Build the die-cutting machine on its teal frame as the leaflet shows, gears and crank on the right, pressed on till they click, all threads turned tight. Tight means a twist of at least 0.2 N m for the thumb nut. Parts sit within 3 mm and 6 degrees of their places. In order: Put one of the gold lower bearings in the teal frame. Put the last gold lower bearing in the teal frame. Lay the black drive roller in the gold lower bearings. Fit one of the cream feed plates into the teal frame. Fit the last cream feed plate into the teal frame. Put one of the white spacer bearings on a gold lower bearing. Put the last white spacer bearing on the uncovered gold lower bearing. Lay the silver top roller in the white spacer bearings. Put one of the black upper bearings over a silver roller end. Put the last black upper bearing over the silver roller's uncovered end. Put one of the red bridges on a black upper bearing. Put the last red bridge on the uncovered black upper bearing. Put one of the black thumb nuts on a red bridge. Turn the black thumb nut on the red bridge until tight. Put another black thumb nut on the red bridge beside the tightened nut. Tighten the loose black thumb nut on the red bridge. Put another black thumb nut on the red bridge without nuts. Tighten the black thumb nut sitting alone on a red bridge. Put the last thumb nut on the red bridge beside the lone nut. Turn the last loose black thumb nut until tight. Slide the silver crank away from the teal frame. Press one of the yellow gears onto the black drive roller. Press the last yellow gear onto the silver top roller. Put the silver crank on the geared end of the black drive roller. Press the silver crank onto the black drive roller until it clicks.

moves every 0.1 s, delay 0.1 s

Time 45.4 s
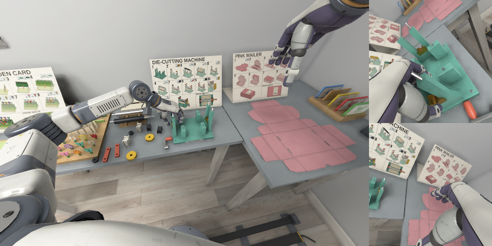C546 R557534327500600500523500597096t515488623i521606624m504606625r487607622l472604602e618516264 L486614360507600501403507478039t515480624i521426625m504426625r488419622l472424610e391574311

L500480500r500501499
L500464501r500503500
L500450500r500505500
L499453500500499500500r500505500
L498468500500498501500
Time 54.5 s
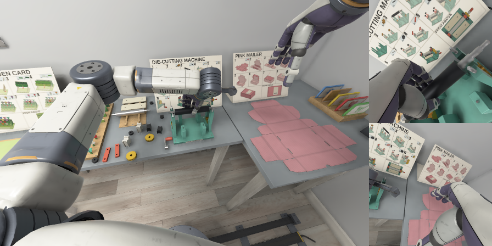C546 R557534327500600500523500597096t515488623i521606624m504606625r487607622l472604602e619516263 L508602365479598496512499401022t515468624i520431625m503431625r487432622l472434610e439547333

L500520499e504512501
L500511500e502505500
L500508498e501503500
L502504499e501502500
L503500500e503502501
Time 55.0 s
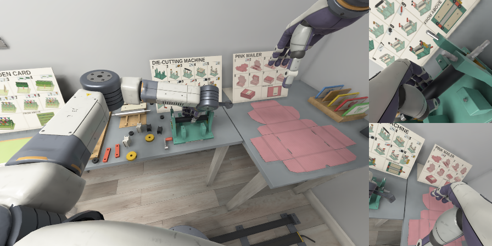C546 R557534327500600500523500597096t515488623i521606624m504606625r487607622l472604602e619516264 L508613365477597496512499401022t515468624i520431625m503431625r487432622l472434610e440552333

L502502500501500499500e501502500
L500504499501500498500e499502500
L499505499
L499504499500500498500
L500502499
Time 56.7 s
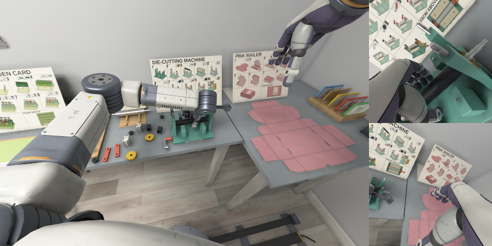C546 R557534327500600500523500597096t515488623i521606624m504606625r487607622l472604602e619516264 L509617365480598497512499401060t515488624i520414625m503414625r487417622l472415610e439555334

hold
L500499500
hold
L500492500
L500481500
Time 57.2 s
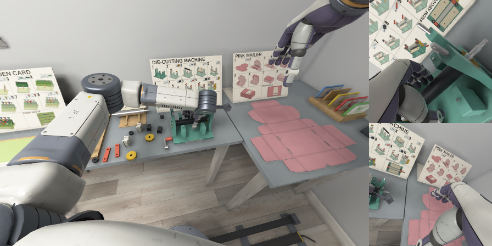C546 R557534327500600500523500597096t515488623i521606624m504606625r487607622l472604602e619516264 L509617365480598496512499401059t515490624i521417626m504416625r487416622l473414609e439555334

L500465501
L499451500e498474499
L489446503e488470497
L471453508500499500500e471473494
L452467514
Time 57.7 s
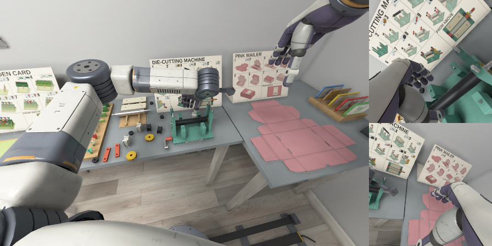C546 R557534327500600500523500597096t515488623i521606624m504606625r487607622l472604602e618515264 L506597366480598497512499401059t515490624i521417626m504416625r487416622l473414609e437545333

L441479518
L437487521500499500500
L437491523
L438493526501499500500e454500480
L439495529e458501479
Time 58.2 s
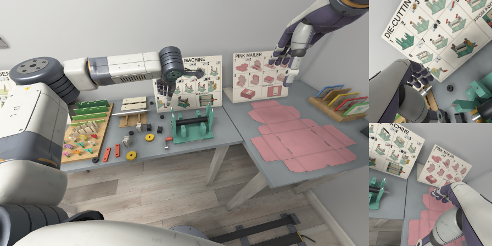C546 R557534327500600500523500597096t515488623i521606624m504606625r487607622l472604602e619516264 L477588376481598497514499401059t515490624i521417626m504416625r487416622l473414609e413542327

L441498531501499500500e466502481
L442499533e472504483
L443502535500499500500e477505485
L445505537501499500500e484505489
L447513538501498500500
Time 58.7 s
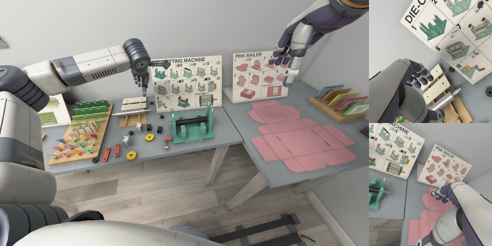C546 R557534327500600500523500597096t515488623i521606624m504606625r487607622l472604602e619516264 L447587392481598497515500401059t515490624i521417626m504416625r487416622l473414609e396543317

L450521538
L455530538501499500500
L460538538
L464542538
L467543537501499500500
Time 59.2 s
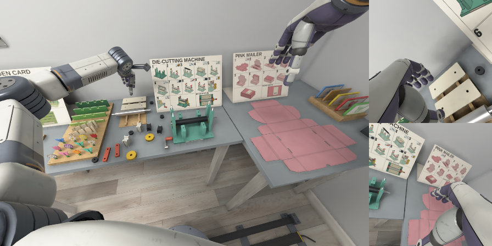C546 R557533327500600500523500597096t515488623i521606624m504606625r487607622l472604602e618515264 L423600412481598497517500401059t515490624i521417626m504416625r487416622l473414609e394549317

L472538532e519516513
L479531525e518513510
L485521518e516510510
L491515512
L495509507
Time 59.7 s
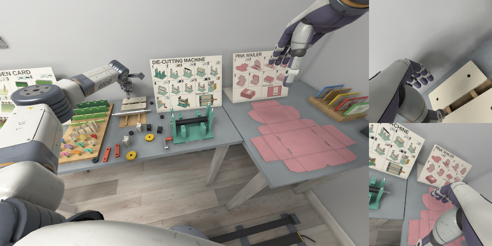C546 R557534327500600500523500597096t515488623i521606624m504606625r487607622l472604602e619515264 L411616425481598497518501402059t515490624i521417626m504416625r487416622l473414609e402557322

hold
hold
L501500500501500500500
hold
hold
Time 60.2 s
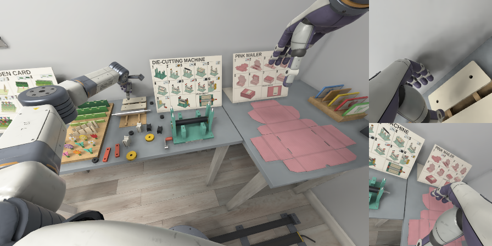C546 R557534327500600500523500597096t515488623i521606624m504606625r487607622l472604602e619516264 L410618426481598498518502402059t515490624i521417626m504416625r487416622l473414609e404558323

hold
hold
L500500501
hold
L501501501
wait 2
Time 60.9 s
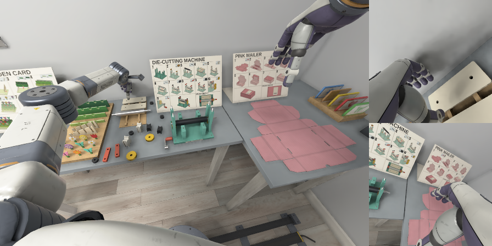C546 R557534327500600500523500597096t515488623i521606624m504606625r487607622l472604602e619516264 L410618426481598498518502402059t515490624i521417626m504416625r487416622l473414609e404558323

hold
L504508501
L507516502
L507522502
L504521502500499501500
L503517501
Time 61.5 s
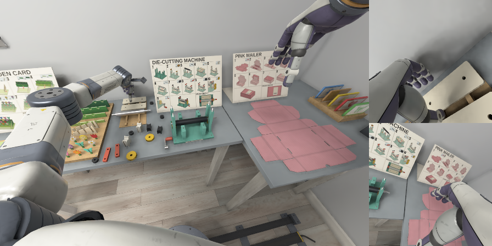C546 R557534327500600500523500597096t515488623i521606624m504606625r487607622l472604602e618515264 L412623427481598498518502402059t515490624i521417626m504416625r487416622l473414609e407561324

L501512500
L500506499
hold
L500500500
hold
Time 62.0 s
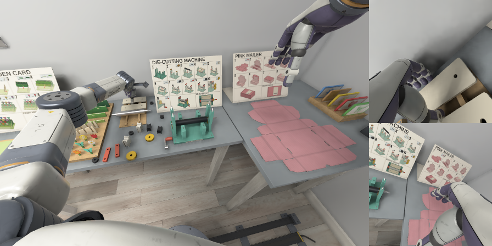C546 R557534327500600500523500597096t515488623i521606624m504606625r487607622l472604602e619516264 L413629427480598498519502402059t515490624i521417626m504416625r487416622l473414609e409564325

hold
Lt500494500i500505500m500505500r500505500l500506500
hold
Lt500495500i500505500m500505500r500505500l500506500
Lt500499500i500501500m499500500r500506500l500505500
Lt500492499i500504499m500502499
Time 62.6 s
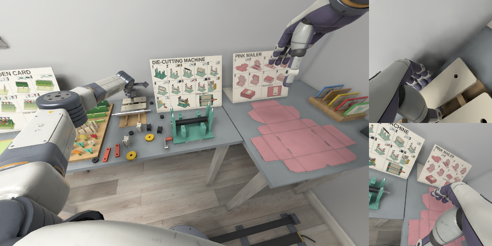C546 R557534327500600500523500597096t515488623i521606624m504606625r487607622l472604602e619516264 L413629427480598498519502402052t515487624i521420626m504420626r487422622l473421609e409564325

Lt501484498i500508499m500504499
Lt501479497i500511499m500506499
hold
L500493500t501480497i499513499m500507499r501504499l500501500
L500480499i499513498
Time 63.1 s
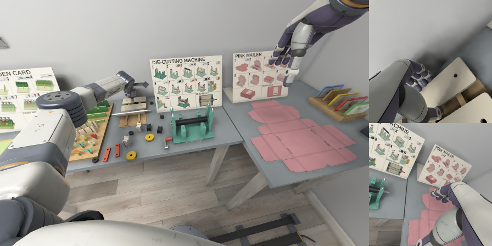C546 R557534327500600500523500597096t515488623i521606624m504606625r487607622l472604602e619516264 L413629427480598498519502402049t515484624i521421626m504420625r487425622l473424609e409564325

L503466490
L508456474499500500500e468472484
L513453459
L517454450498500499500
L520459446497500499500
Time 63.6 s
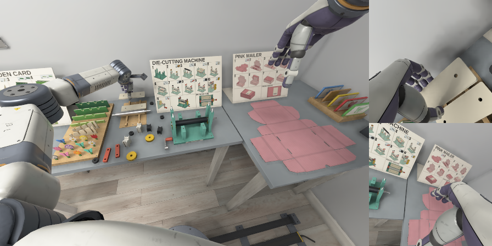C546 R557535327500600500523500597096t515488623i521606624m504606625r487607622l472604602e619516264 L417611416480598498519502402049t516485624i521421626m504421625r488426622l473424609e397555319

L523460445
L528464446497500500500
L535468447496500499500
L544476450496500499500e500486498
L551484455495500499500
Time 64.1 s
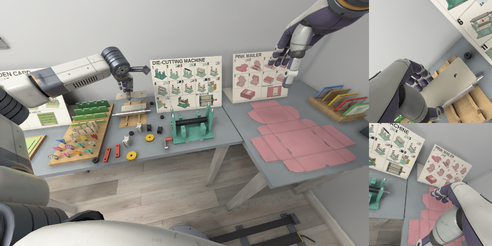C546 R557534327500600500523500597096t515488623i521606624m504606625r487607622l472604602e619516264 L431592389482598494518498402049t516485624i521421625m504421625r488426622l473424609e385548309

L558491462495500500500t500479496i500511498m501506499r500502500
L564495469496500500500
L569496477496500499500
L570494486496500499500e550490533
L571492496496500499500e557489532
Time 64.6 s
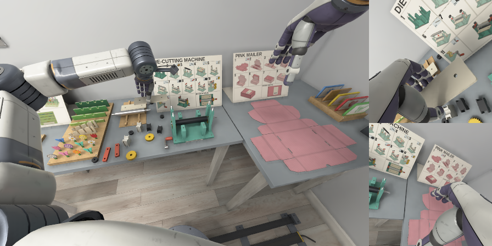C546 R557533327500600500523500597096t515488623i521606624m504606625r487607622l472604602e618515264 L461587372483598489518492402049t516485624i521421625m504421625r488426622l473424609e396542317

L571490505497500500500e563488529
L567490511497500500500e563491523
L563490514498500499500e561492517
L548494512
L528498507499500499500
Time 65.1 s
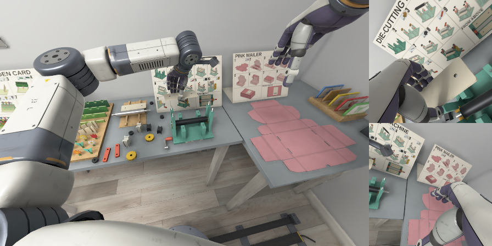C546 R557534327500600500523500597096t515488623i521606624m504606625r487607622l472604602e618515264 L495583375483597483519487403049t516485624i521421625m504421625r488426622l473424609e426538330

L515507504
L511520504
L510532503
L507539502
L502540501e500518502
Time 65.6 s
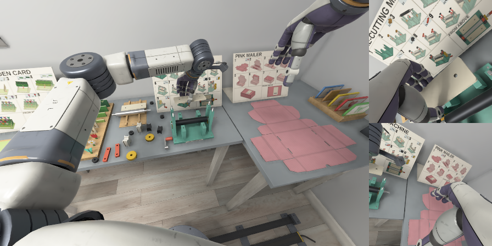C546 R557534327500600500523500597096t515488623i521606624m504606625r487607622l472604602e618515264 L503591377483597482519486403049t516485624i521421625m504421625r488426622l473424609e437541333

L500538500e501516502
L499532499e499515501
L500523499e501512501
L500514500t499479496i500512499r499503499e499506500
L500505500
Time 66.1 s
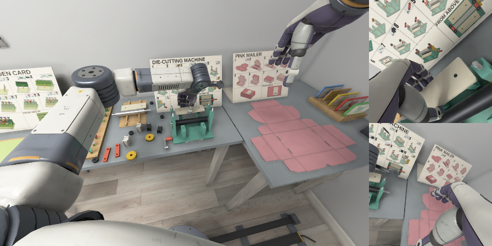C546 R557534327500600500523500597096t515488623i521606624m504606625r487607622l472604602e619515264 L503608377484597483519486403049t516485624i521421625m504421625r488426622l473424609e437549333

hold
hold
hold
hold
L500503500500500499500
L500506500500501498500
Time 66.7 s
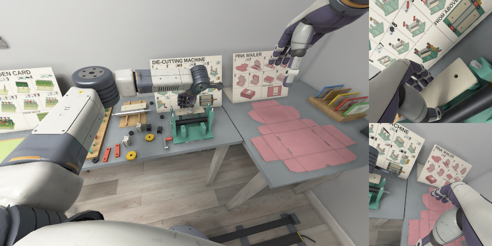C546 R557534327500600500523500597096t515488623i521606624m504606625r487607622l472604602e619516264 L503609377484597483518486403049t515485624i521421626m504421625r487426622l473424609e437550333

L499507500
L499506500
L500506500
L500505500
hold
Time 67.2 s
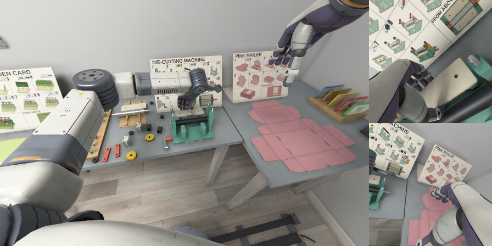C546 R557534327500600500523500597096t515488623i521606624m504606625r487607622l472604602e619516264 L503612377485597483517485403049t515485624i521421626m504421625r487426622l473424609e436552333

hold
L500500500
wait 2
Lt500489498i500506499m500503499r500501500
L500501500t501500500i500500501m500501500r500501500
Lt500502500i500498500m500498500r500498500l500498500
Lt500504500i500496500m500496500r500495500l500495500
hold
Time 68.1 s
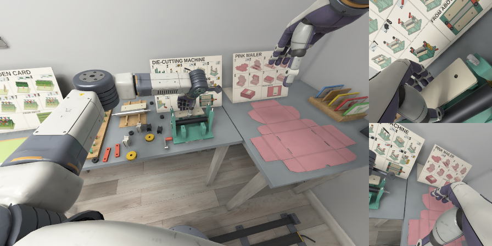C546 R557534327500600500523500597096t515488623i521606624m504606625r487607622l472604602e619516264 L503612377485597483517486403052t515487624i521420626m504420625r487425622l473424609e436552333

Lm500499500
hold
L500499500
L500498500t500503500
L500496500
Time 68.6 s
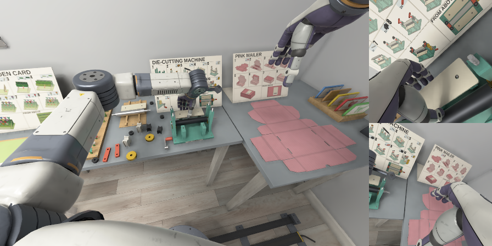C546 R557534327500600500523500597096t515488623i521606624m504606625r487607622l472604602e619516264 L503612377485597483517485403057t515489624i521417626m504417625r487421622l473420609e436552333

L500489500t500501500i500501500r500496500l500495500
L500479500t500499500l500496500
L496465500r501497500l500497500
L489453499501500500500e489476497
L474451500t500499500e476474494
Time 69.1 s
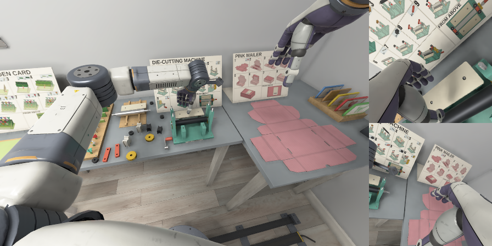C546 R557534327500600500523500597096t515488623i521606624m504606625r487607622l472604602e618515264 L502602377485597483517486403057t515490624i521417626m504417625r487417622l472415609e435549333

L455462502502500501500e461480490
L440478506502500501500e450491486
L434489511503500501500e448497483
L434496515503500501500e449502480
L435499516503499501500e454504479
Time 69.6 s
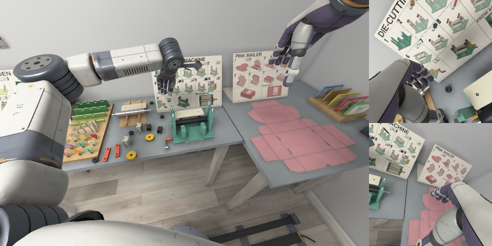C546 R557534327500600500523500597096t515488623i521606624m504606625r487607622l472604602e619516264 L477588381484598488517490402057t515489624i521417626m504417625r488417622l472415609e415541327

L435501516503500501500e456506477
L435502517503500501500e460506476
L435508520503500501500e465508477
L439516522503499501500e472511480
L445526525503500501500e480512485
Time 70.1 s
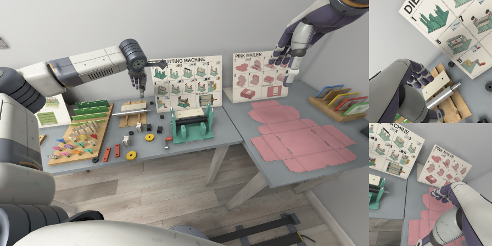C546 R557534327500600500523500597096t515488623i521606624m504606625r487607622l472604602e619516264 L444590390483598492518496402057t515489624i521417626m504417625r488417622l472415609e394544316

L451535527503500501500
L457542528503500501500
L462545528503499501500
L468542525
L475534520502500501500
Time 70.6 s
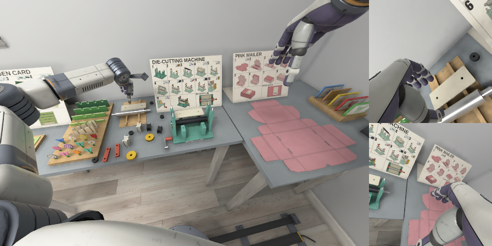C546 R557533327500600500523500597096t515488623i521606624m504606625r487607622l472604602e619515264 L421608404482598496519500402057t515489624i521418626m504417625r488417622l472415609e388551312

L483523514
L490515509502500500500
L495508506
hold
L500501501
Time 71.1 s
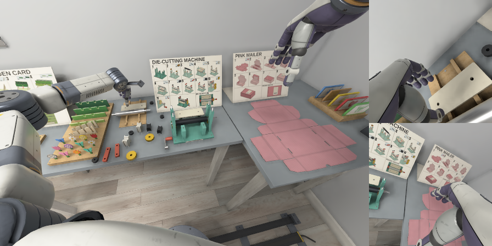C546 R557533327500600500523500597096t515488623i521606624m504606625r487607622l472604602e618515264 L414618410481598498519502402057t515489624i521418626m504417625r488417622l472415609e389556313

hold
hold
L504508500500499500500
L507517499500498500500
L508522499
L505521500500499500500e506505505
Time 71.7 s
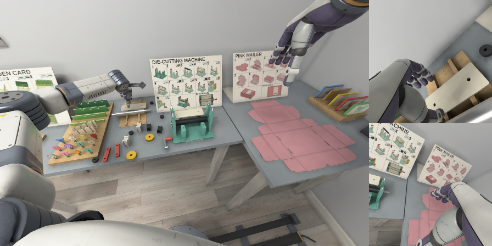C546 R557533327500600500523500597096t515488623i521606624m504606625r487607622l472604602e618515264 L415621409481598498520502402057t515489624i521418626m504417625r488417622l472415609e390557314

L503517500500499500500e505502504
L502512500
L501506499
L500503499
hold
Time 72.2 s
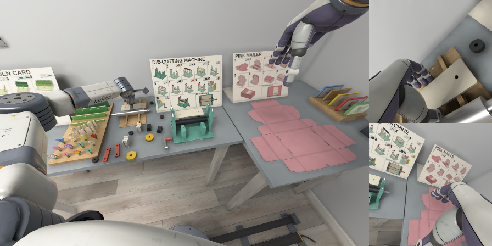C546 R557534327500600500523500597096t515488623i521606624m504606625r487607622l472604602e618515264 L417628409481598498521502402055t515487624i521418626m504417625r488417622l472415609e392559316

Lt501503500
hold
Lt500496500i500504499m500505500r500505500l500505500
Lt500495500
L500501500t500501500i500505500m500502500r500505500l500505500
Lt501494499i500503500r500504500l500503500
Lt501485498i500506500m500503499
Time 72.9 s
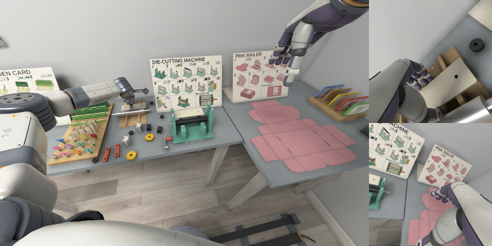C546 R557534327500600500523500597096t515488623i521606624m504606625r487607622l472604602e618515264 L417628409481598498521502402051t515486624i521420625m504420626r488422622l472421609e392559315

Lt502478497i500509499m500505499
L500494500t501480497i500510499m500506499
L500482500t501480496i499512498m500508498r500503499l500502500
L505467493
L512457479501500500500
